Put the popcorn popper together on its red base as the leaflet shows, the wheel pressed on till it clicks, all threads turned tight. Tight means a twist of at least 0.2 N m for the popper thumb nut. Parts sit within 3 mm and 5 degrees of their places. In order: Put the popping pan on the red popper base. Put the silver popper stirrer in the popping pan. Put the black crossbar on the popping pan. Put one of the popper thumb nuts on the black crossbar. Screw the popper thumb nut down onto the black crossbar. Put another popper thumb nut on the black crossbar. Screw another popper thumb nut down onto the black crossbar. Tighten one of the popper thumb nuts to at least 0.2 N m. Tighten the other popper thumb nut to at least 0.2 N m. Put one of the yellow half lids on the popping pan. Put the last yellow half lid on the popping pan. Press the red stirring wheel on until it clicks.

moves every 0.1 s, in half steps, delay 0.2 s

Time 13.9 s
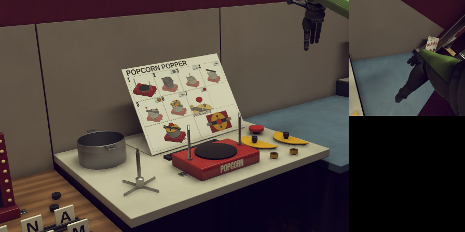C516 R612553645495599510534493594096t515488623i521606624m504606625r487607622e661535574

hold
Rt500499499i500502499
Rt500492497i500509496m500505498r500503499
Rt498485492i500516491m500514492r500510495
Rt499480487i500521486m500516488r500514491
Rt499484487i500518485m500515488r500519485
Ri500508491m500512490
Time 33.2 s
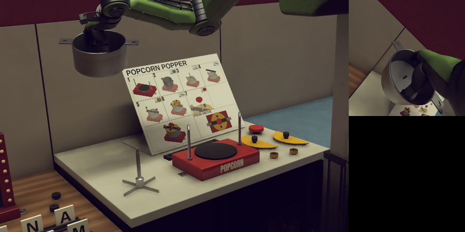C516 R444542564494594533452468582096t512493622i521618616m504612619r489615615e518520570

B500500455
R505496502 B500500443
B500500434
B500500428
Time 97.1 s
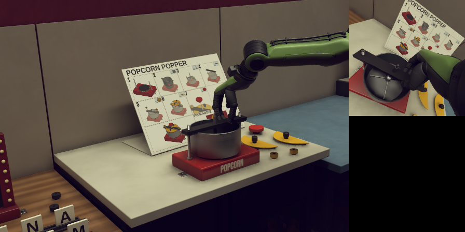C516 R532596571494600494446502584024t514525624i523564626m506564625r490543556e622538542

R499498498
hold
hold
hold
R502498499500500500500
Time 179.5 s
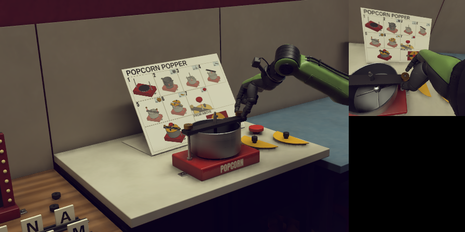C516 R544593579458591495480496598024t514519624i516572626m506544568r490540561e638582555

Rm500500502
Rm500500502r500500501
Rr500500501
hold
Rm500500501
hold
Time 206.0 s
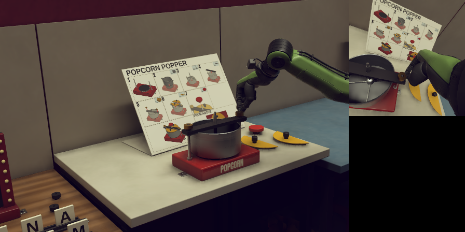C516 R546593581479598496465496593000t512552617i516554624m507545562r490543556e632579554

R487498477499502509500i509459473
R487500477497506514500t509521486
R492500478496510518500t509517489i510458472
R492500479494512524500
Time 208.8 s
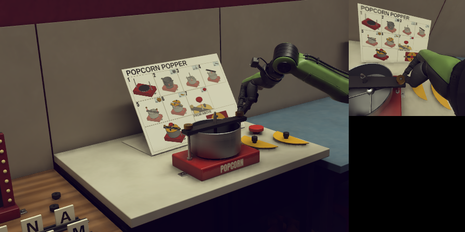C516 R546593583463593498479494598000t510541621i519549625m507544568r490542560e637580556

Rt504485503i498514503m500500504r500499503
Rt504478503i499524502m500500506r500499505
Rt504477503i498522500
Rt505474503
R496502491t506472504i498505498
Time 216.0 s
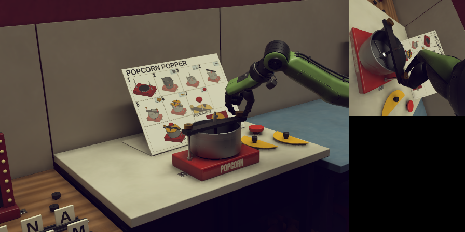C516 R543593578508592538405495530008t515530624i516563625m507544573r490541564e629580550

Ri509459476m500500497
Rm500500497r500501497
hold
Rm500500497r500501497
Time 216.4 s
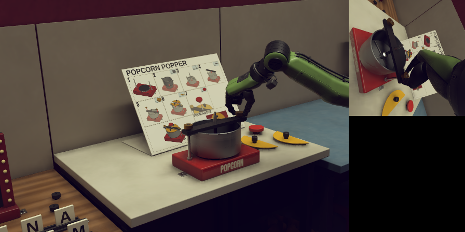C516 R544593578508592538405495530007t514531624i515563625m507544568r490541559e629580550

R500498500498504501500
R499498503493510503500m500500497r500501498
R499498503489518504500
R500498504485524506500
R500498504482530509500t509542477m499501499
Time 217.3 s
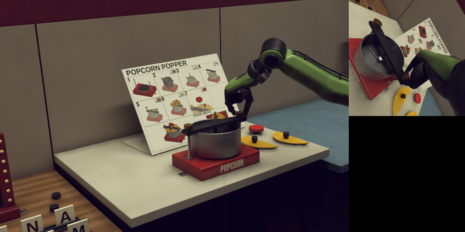C516 R543593578508597521416496554008t510531624i516562625m506545563r490543556e626578550

R505498507485532512500
R505498507484532515500t518543477
R507498506486532514500
R507498506487532516500
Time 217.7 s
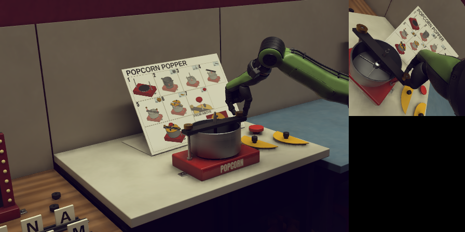C516 R543593578502600509430495571007t506531623i517562625m506545563r490543556e627578551

R508498505487532518500t522543477
R510498505487530518500t524543476i507462478
R504498499488528519500
R498498494490524519500t520538478
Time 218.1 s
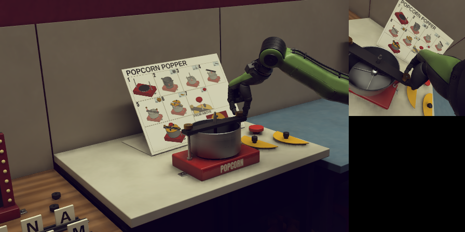C516 R544593579493600501446495584005t505533623i516561625m506545563r490543556e628578552

R486496486492516520500t509526484i508465478
R487498481496510512500t506519489
Rt507520488
R489496481499498503500t508520488i508466479
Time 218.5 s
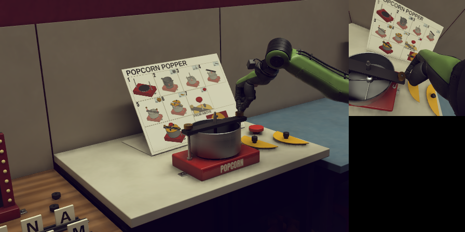C516 R546593581480598496463496593000t513553616i517553622m506545563r490543556e632579553

Rt508520487
Rt508520487i508465478
R488496479500500506500
R490498478498504511500
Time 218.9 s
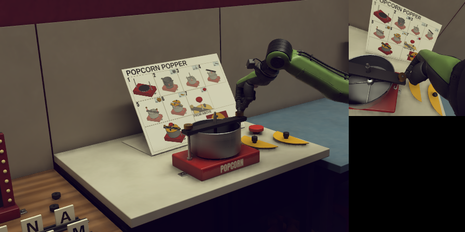C516 R545593581478598496465496594000t511554617i517553623m506545563r490543556e632579554

R492500478496508517500t509516489i508464476
R492500478496508518500
hold
R490498478
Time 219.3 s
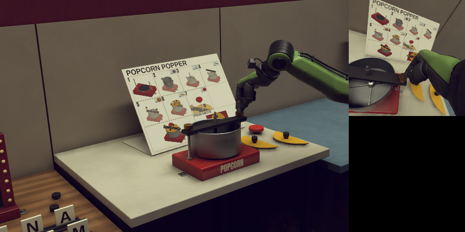C516 R545593581472596496469495595000t509557615i517554624m506546563r490543556e633580554

R495498491502500499500
hold
R495498487t510517488i508466477
Ri508467478
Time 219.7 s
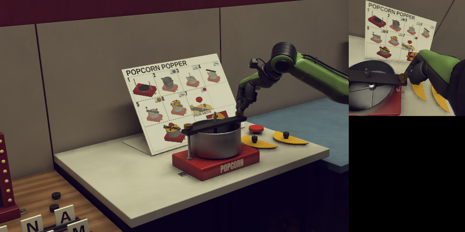C516 R545593582468595496473494596000t509557615i518551623m506546563r490543556e635580555

Rt510517487i509468479
R497498493500500500500t509516488i509469481m501499499r500501499
Rt508509492i508475487m501501498r500501498
Rt506503496i506483493r500501498
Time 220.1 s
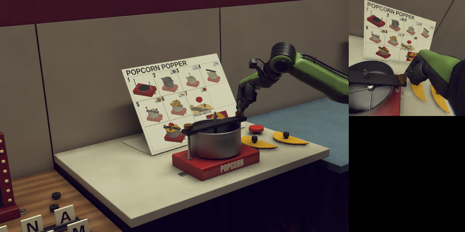C516 R545593582468595497473494596000t508556615i517550623m506546563r490543556e635580555

Rt505497500i505491498m500501498r500501498
R498498490t505491503i504499501m500501498r500501498
Rt504486505i502505502m500499499r500501499
Rt501488504m500498503r500499502
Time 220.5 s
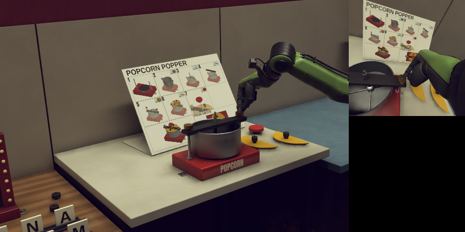C516 R545593582468595497474494596000t510551615i522551625m507547560r490544554e635580555

Rm500498505r500499504
R499498498500500500500i499500500m500498506r500498505
Rm500499504r500499504
Rt502492505i499499500m500500503
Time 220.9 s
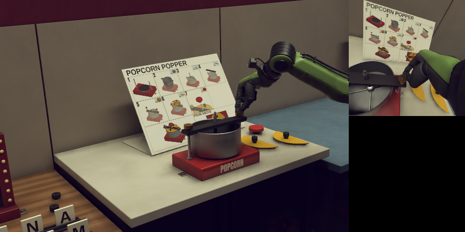C516 R545593582468595497474494596000t511548615i520554626m507545564r490543556e635580555

Ri499498500
Rt503494505r500499501
R500502494t503490505i500501500m500500502r500499502
Rt503481505i499511501m500499504r500499504
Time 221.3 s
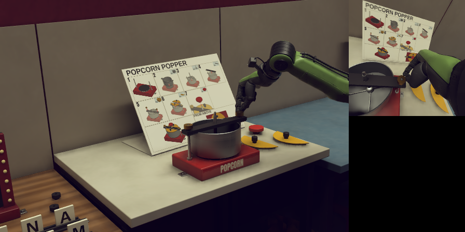C516 R545592583468595497474494596000t511547617i519554627m507544567r490542559e635579556

Rt503473505i499520501m500500505r500499505
Rt503471505i498520501m499500505r500499505
R498504490t504467506i498514499
Rt504464506i498506498m500500502r500500501
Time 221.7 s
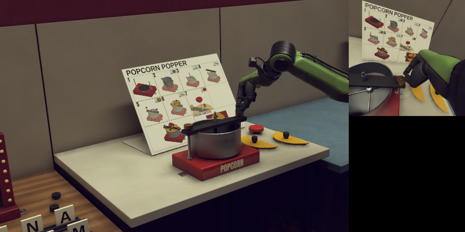C516 R545592583468595497475494597000t512544618i518562628m507544571r490540563e635579556

R498502484t506460506
Rt507457506i499500499
Rt508456505
Rt511464502i499500499
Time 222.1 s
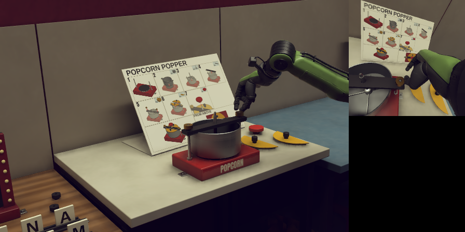C516 R546592584468595497475494597008t511536619i516576626m506544575r490540566e635579556

Rt501502500
R504502505t497518501
Rt496519501
R503500501t497512500
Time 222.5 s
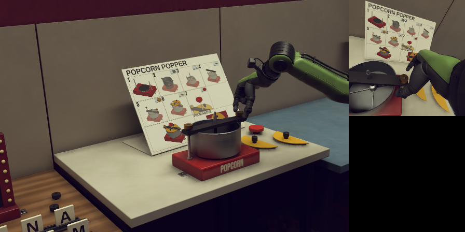C516 R544593581468595497474494596047t519498624i515575625m506544575r490540566e635580555

hold
R497500499
hold
R498486494500498500500t501501500
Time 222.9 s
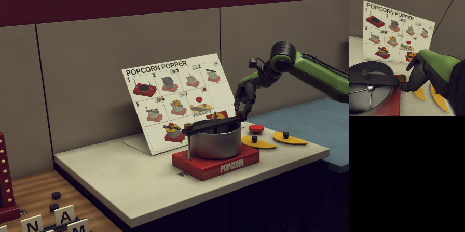C516 R545593582468595497474494596028t515517625i515576625m506544575r490540566e635580555

R497470486501496497500
R496470484506488493500
R495486487510478488500
R496500491513474482500
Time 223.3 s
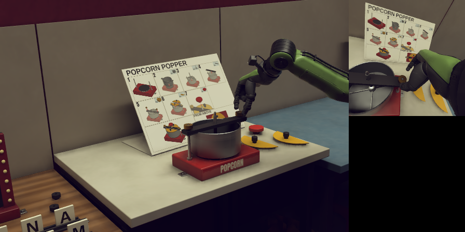C516 R545589580469595497472494596027t515518625i515576625m506544575r490540566e633579555

R497504493515472482500
R497502493515472482500
R497500493515472482500
R498500494515472484500
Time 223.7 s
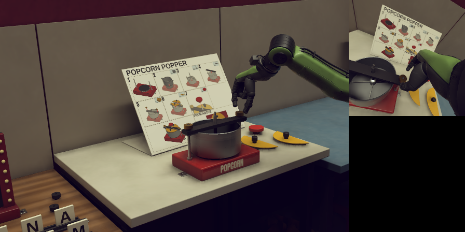C516 R544589579479598501455490589027t515518625i515576625m506544575r490540566e632579554

R498502494515470484500
R498502494515470484500
R496500495515472484500
R496500495515472484500
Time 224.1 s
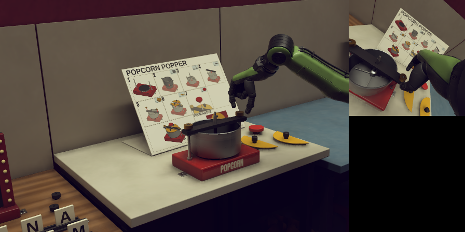C516 R545589578491599509437487576027t515518625i515576625m506544575r490540566e631579553

R496498495516472481500
R497498497517470483500
R497498497517472483500
R497498497515472484500
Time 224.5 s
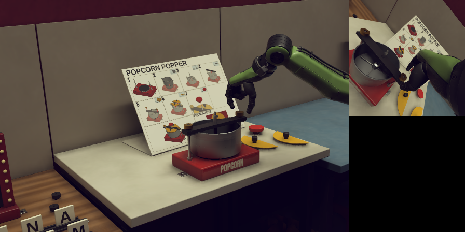C516 R544589577501598521419489558027t515518625i515576625m506544575r490540566e629579551

R497496497516474485500
R497498499514476486500
R497498499513480489500
R497498499508486493500
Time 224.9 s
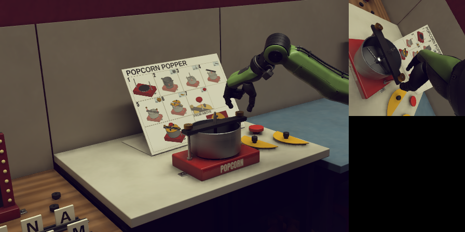C516 R544588578507594533408493539027t515518625i515576625m506544575r490540566e627579550

hold
hold
R500512500500500500500
R501522502
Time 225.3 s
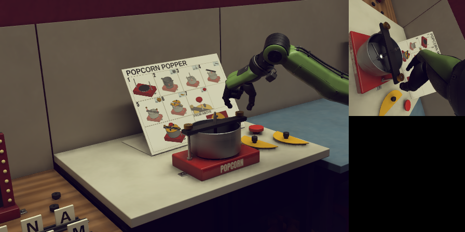C516 R543588578508592538405495531027t515518625i515576625m506544575r490540566e627579550

R501526502
R501520502500498500500
R500512500
hold
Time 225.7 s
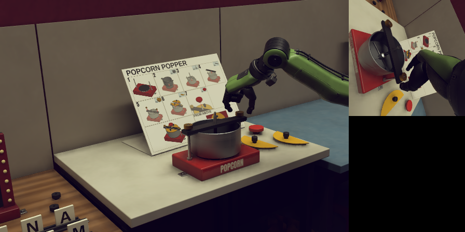C516 R544592578508592538405496531027t515518625i515576625m506544575r490540566e629580550

hold
hold
Rt500505500i500496500
hold
Rt500505500i500496500
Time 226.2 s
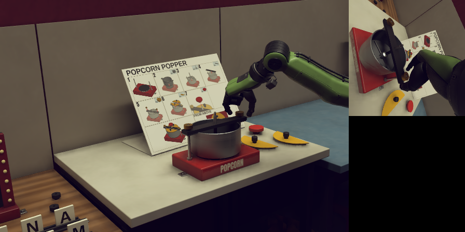C516 R543593578508592539405496530025t515519625i515575625m506544575r490540566e629580550

Rt500505500i500496500
Rt500504500i500496500
Rt500505500i500496500
Rt500505500i500496500
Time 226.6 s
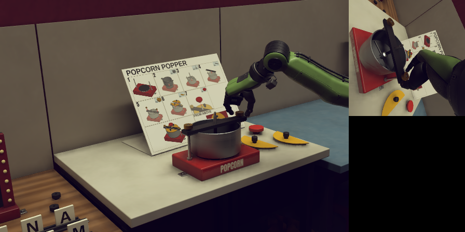C516 R543593578508592539405496530017t515525625i515570625m506544575r490540566e629580550

Rt500505500i500496500
Rt499500500i500496500
Ri500495500
Rt500510497i501493498m500500499
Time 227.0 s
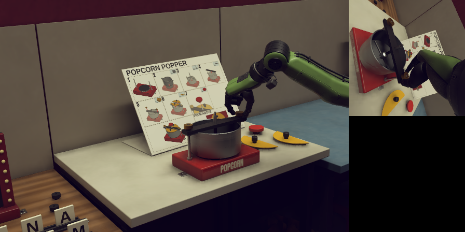C516 R544593578508592539405496530011t515528625i515566625m506544575r490540566e629580550

Rt503528490i504477491m500500497r500500497
Rt505542480i507464481
Rt506544476i508461477m500500497r500500497
Ri508461477m500500497r500500497
Rt507543477m500500497r500500497
Rm500500497r500500497
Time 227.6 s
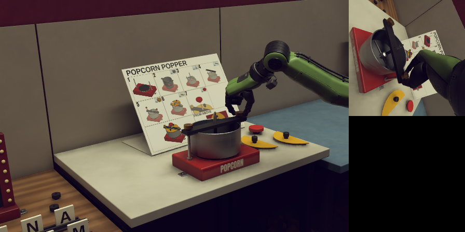C516 R544593578508592539405496530008t514531624i516563625m507544571r490540563e629580550

Rm500500497r500501497
hold
R498498501498504501500m500500497r500501498
R499498503493512503500
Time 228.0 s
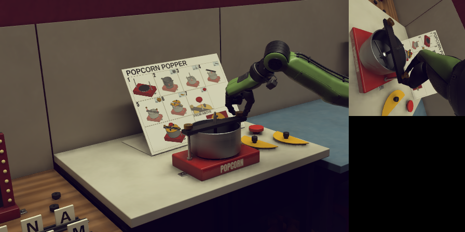C516 R544593578508592539405496530008t514531624i516563625m507544567r490541559e629580550

R499498503487520505500m500500497r500501498
R500498504486524507500
R500498504484528508500
R500496504482530509500t511544476i508462478m500501499r500501499
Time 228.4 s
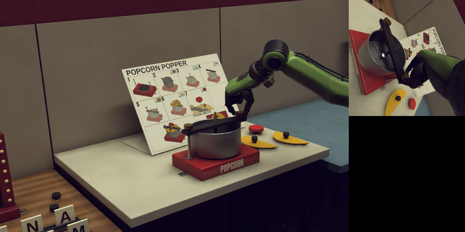C516 R543593578509594532408496540008t512531624i516563625m507544564r490542557e628579550

R502496506483532511500
R502496506483532513500
R502496506485532512500
R505496507485532512500t517544476i507463479
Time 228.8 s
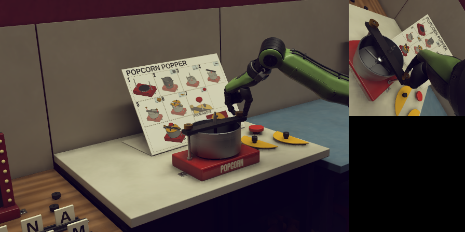C516 R543593578507598518419495559008t508531624i516562624m507545563r490543555e626578550

R505498507486532514500
R507498506487532516500t520544476
R507498506487532516500
R508498505487530518500t523544475i506463479
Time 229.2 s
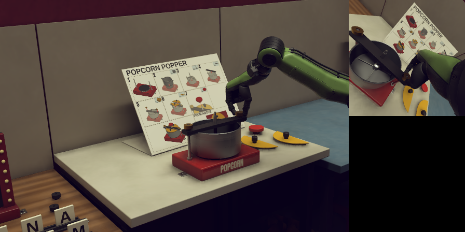C516 R543593578501600507432496573007t505532623i517561624m507545563r490543555e626577551

R508498505488530519500
R502498499489528521500t522542476i507464480
R495498493490524519500
R488496485492516518500t507524486i507467480
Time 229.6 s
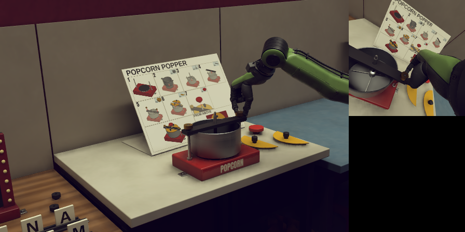C516 R545593580489599499450495587002t507536622i516561624m507545563r490543555e629578552

R489496481496510512500
R487496481t507521487i507468480
R489496481t508521487i507467479
hold
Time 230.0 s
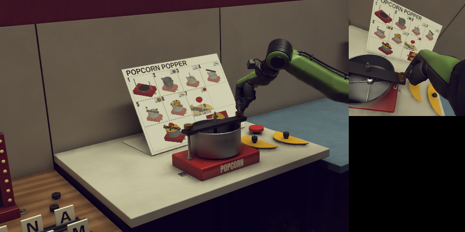C516 R545593581478597496465496593000t511555616i517554623m507545562r490543555e632579554

R493498481i508466478
Ri508465478
hold
hold
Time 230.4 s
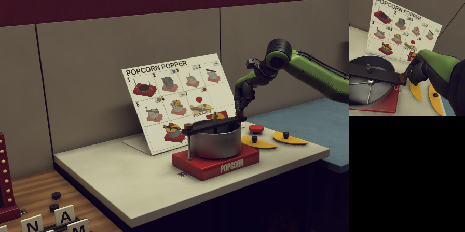C516 R545593581478597496465496593000t509557615i517554623m507546562r490543555e631579554

R493498481
Rt511517490i508467480m500499499
R493498481t509510494i506474487m500500498r500501498
Rt508503498i505481492m500501498
Rt507496501i504489497m500501498r500501498
Rt506489504i503496500m500501498r500501498
Rt506487505i502499500m500499499r500501500
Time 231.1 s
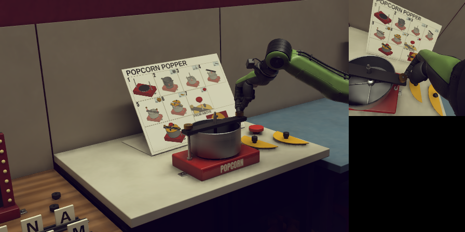C516 R545593581478597496465495593000t508555616i516555624m506547561r490544554e631579554

R492500484499500503500t507502500i502480491m500498503r500499503
R494502483498504507500t510516492i505466480m500498504r500499504
R496502482497506514500t511521487i500463475m500499503r500499502
R497502482494510519500t511520488i495467478
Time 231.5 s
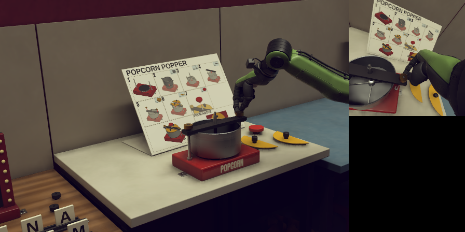C516 R544593580477597496465495594000t508554615i524556626m507546561r490544554e631579554

R509502484494514519500t508515491i505465476m500499500
R513500484494512519500i506466477
R513500482497508514500
Rt510516490
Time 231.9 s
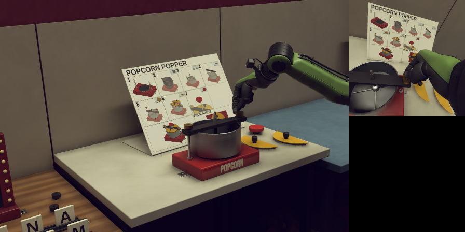C516 R542593580465593495473495596000t510560613i518553623m506547562r490543556e635580554

hold
R504494494500500500500
Rt510516489i507466477
R507494489t509517488i507468479
